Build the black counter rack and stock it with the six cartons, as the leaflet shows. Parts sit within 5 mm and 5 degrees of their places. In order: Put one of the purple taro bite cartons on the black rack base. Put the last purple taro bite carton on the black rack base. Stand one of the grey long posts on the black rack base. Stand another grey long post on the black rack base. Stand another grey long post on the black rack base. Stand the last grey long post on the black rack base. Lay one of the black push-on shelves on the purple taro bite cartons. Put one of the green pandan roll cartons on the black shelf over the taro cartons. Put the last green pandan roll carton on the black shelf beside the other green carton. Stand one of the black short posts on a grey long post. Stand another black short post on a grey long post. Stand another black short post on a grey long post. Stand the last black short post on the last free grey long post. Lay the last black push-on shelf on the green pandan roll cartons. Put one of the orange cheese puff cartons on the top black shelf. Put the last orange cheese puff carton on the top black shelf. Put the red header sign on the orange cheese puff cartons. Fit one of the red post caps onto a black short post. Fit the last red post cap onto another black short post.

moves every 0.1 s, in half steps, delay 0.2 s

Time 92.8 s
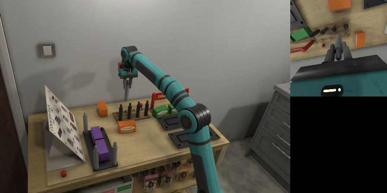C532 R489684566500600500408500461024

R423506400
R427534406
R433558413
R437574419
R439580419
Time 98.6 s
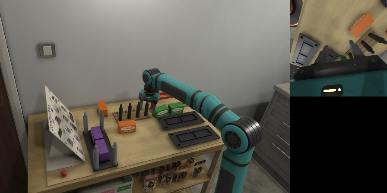C532 R529700528499600500407499536065

R635504502502540499503
R635504503502540499500
R635504502502542499504
R636504501499542498500
R635504500499540498503
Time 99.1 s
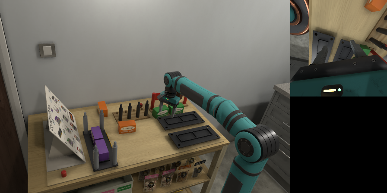C532 R558701529499600500422499563076

R634504503500540497500
R633504502501540499503
R624504502501538498500
R611502502501534498500
R586502502499526497500
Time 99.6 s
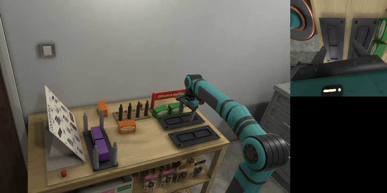C532 R587703530499600500445499583082

R564500501499518497500
R540500500501510498500
R525498498501506498500
R514498498
R507498499500502500500
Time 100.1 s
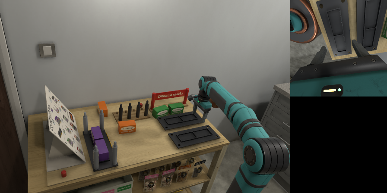C532 R603703530500600500459500591082

hold
hold
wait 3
R498498499
R496498498
hold
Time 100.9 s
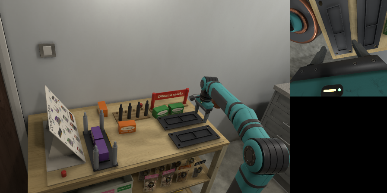C532 R604703530500600500460500592082

hold
hold
R501520498
R501542498
R503562499
R501568498
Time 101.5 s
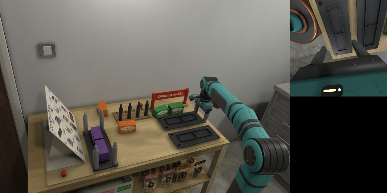C532 R604705530500600500460500592082

R501570498
R501570498
R501570498
R501570498
R499570497
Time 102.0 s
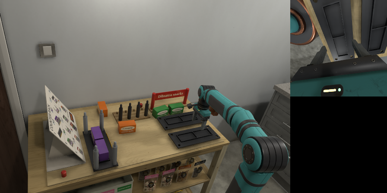C532 R604720530500600500460500592082

R499568497
R499556497
R501544498
R501528498
R501520498
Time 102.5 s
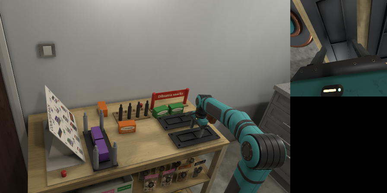C532 R604735530500600500460500592082

hold
hold
hold
hold
R501498498500500500476
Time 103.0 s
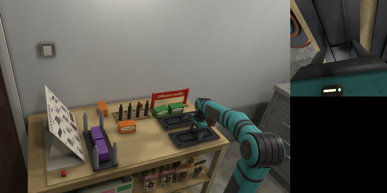C532 R604739530500600500460500592082

hold
hold
hold
R499484497
R499460497500500500492
R479440493500494500500
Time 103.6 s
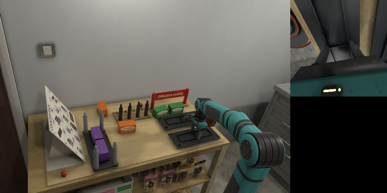C532 R604739530500600500460500592064

R448432484500484500500
R415432476500474500500
R397436469500468500500
R389440466500466500500
R386442465499464502500
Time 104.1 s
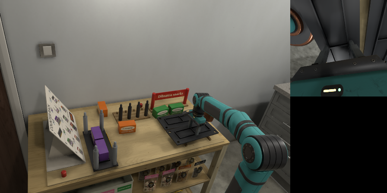C532 R594727528500600500451500587063

R385442467499464502500
R385442467500464503500
R385444466500464503500
R384444466499464501500
R383446465499464501500
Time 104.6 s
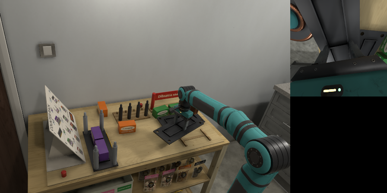C532 R570715521500600500430500571063

R383448466500464500500
R382452465501464502500
R381456465499462503500
R380460465498462501500
R379462465498462501500
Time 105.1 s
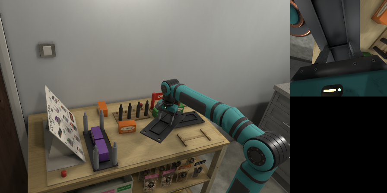C532 R545704514501600501413500550063

R378466464498462501500
R376470463499462503500
R376474463501462502500
R376478463501462502500
R376482464500460502500
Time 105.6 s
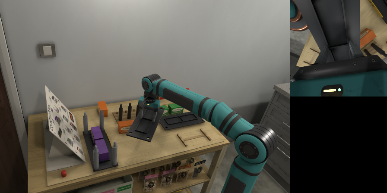C532 R518697506500600500403500523063

R375484464498460502500
R374488465498460500500
R375488465500462500500
R375490464500462502500
R375490464500462502500
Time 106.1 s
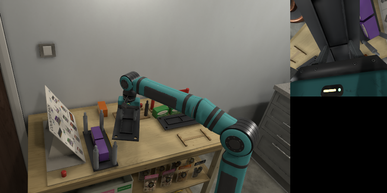C532 R491694499501600500400501494063

R382492466500462502500
R392494469500466502500
R414502474499472502500
R442514483499482502500
R469520491500490500500
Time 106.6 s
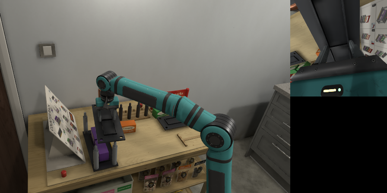C532 R465693492500600500406500467063

R489518495
R499512497
hold
hold
hold
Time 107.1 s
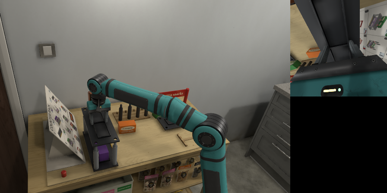C532 R459697490500600500408500461063

hold
hold
hold
R505496498
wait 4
R502498501
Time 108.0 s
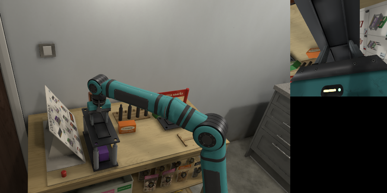C532 R460697490500600500408500461063

R502502501
R502506501
R503510499
R503510499
R503510499
R503510499
R503510499
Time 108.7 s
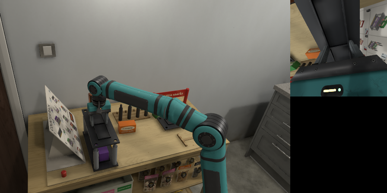C532 R460699490500600500408500461063

R501510498
R501510498
R503510499
R503510499
R503510499
